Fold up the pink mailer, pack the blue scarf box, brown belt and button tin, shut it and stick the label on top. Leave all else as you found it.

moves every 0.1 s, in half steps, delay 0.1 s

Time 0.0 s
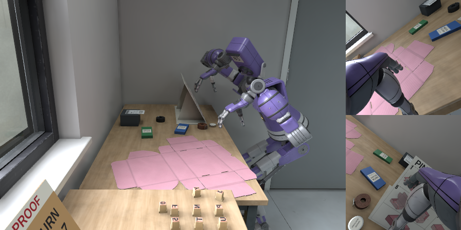C518 R552588648500600500400500493096t515488623i521606624m504606625r487607622e564549724 L575610556500600500600500507096t515512623i521394624m504394625r487393622e648613535

hold
R500496500 L500496500
R500488500e494502495 L500488500e497492500
R503478500e490500493 L500478500e499482502
R502470501e494490495 L500470500e502472501
R500460500e496480495 L500460500e501462498
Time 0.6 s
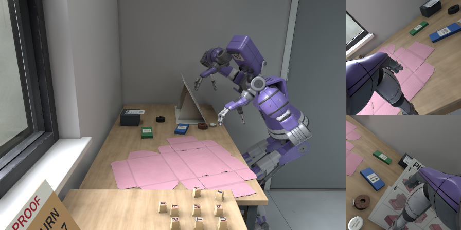C518 R552582648500600500400500493096t515488623i521606624m504606625r487607622e563548723 L575605556500600500600500507096t515512623i521394624m504394625r487393622e647609535

R500452500e499474494 L500452500e500454497
R500444500e500470493 L500444500499500502500e498448496
R500448500e502470494 L502448501e498450496
R500458500499500502500e501472496 L500456500e500458497
R500460500e502470497 L500460500e500460500
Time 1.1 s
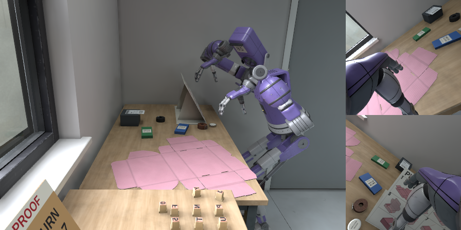C518 R553570648499600500400499493096t515488623i521606624m504606625r487607622e563541722 L575592556499600500600501507096t515512623i521394624m504394625r487393622e647596534

R500456500e502468497 L500456500e500458500
R500452500e504464495 L500452500e500454497
R500458500e502468497 L500458500e501458498
R500460500e502468497 L500460500e501460498
R500460500e502468497 L500460500e500460500
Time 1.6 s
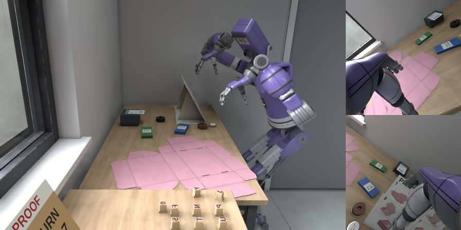C518 R553558648499600499400499493096t515488623i521606624m504606625r487607622e563532721 L575580556499600500600501507096t515512623i521394624m504394625r487393622e647584533

R500458500502500501500e502466497 L500458500e500458500
R500458500e502464497 L500458500e503458500
R500454500e504462498 L500452500e503454500
R500454500e504464498 L500454500e503454500
R500456500e506464499 L500456500e503454500
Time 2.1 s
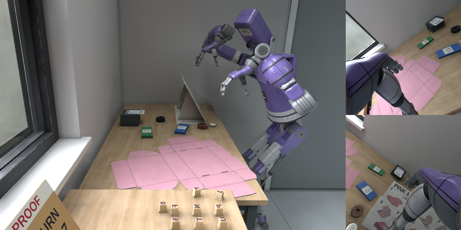C518 R553546648499600500400499493096t515488623i521606624m504606625r487607622e564522720 L575568556499600500600501507096t515512623i521394624m504394625r487393622e647572533

R500456500e506464499 L500458500e504456501
R500456500e506466499 L500456500e504456501
R500458500e507466497 L500456500e506454502
R500466500e507470500 L500462500e508458503
R498476499e507478500 L500476500e509468504
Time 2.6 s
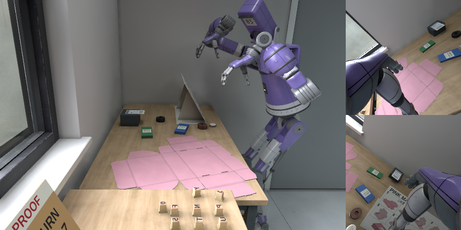C518 R553535648498600500400499493096t515488623i521606624m504606625r487607622e566513720 L575557556499600500600501507096t515512623i521394624m504394625r487393622e648560534

R498486499500500497500e502494497 L498486499501500498500e505480504
R497498500e498508496 L498496499e502492501
Re497510498 L498500499
hold
hold
